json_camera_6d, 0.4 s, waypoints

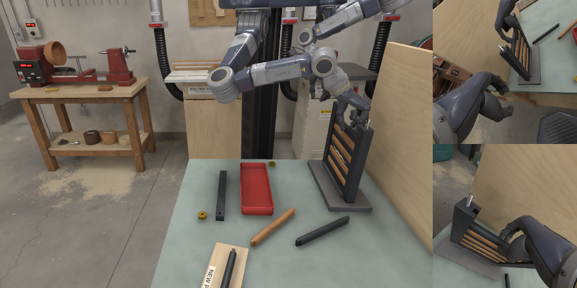R 421 -53 822, 3 89 46, 100 0 -7, 12, tips 15 32 124, 25 58 126, 7 59 125, -9 40 58, -21 40 53. L 411 -192 1043, 3 88 47, -49 -40 78, 33, tips 15 -23 124, 23 -71 125, 6 -70 125, -10 -41 66, -22 -39 59. Base. Camera 578, -3 -88 -47
{"right": {"position": [0.421, -0.053, 0.822], "rotation": [0.067, -0.465, 0.883, 0.997, 0.004, -0.074], "gripper": 0.012, "thumb": [0.015, 0.032, 0.124], "index": [0.025, 0.058, 0.126], "middle": [0.007, 0.059, 0.125], "ring": [-0.009, 0.040, 0.058], "little": [-0.021, 0.040, 0.053]}, "left": {"position": [0.411, -0.192, 1.043], "rotation": [-0.873, 0.252, -0.418, -0.488, -0.401, 0.776], "gripper": 0.033, "thumb": [0.015, -0.023, 0.124], "index": [0.023, -0.071, 0.125], "middle": [0.006, -0.070, 0.125], "ring": [-0.010, -0.041, 0.066], "little": [-0.022, -0.039, 0.059]}, "base": [0.000, 0.000, 0.000]}

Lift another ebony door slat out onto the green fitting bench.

{"right": {"position": [0.416, -0.116, 0.790], "rotation": [0.066, -0.464, 0.884, 0.997, 0.005, -0.071], "gripper": 0.000, "thumb": [0.017, 0.050, 0.118], "index": [0.022, 0.046, 0.122], "middle": [0.005, 0.050, 0.121], "ring": [-0.010, 0.041, 0.057], "little": [-0.021, 0.040, 0.052]}, "left": {"position": [0.411, -0.193, 1.043], "rotation": [-0.873, 0.252, -0.418, -0.488, -0.400, 0.776], "gripper": 0.034, "thumb": [0.015, -0.023, 0.124], "index": [0.023, -0.071, 0.125], "middle": [0.006, -0.070, 0.125], "ring": [-0.010, -0.041, 0.065], "little": [-0.022, -0.039, 0.059]}, "base": [0.000, 0.000, 0.000]}
